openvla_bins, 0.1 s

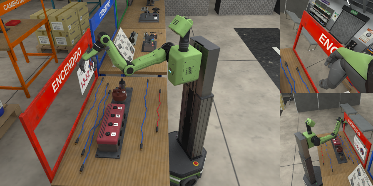R -325 -150 1405, -7 85 52, -91 16 -39, 49, tips 15 15 125, 21 79 125, 4 79 125, -12 79 122. Base. Camera 1149, -3 -81 -59

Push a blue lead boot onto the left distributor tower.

128 128 128 128 128 128 130 128 128 128 128 128 128 128 128 128 128 128 128 128 128 117
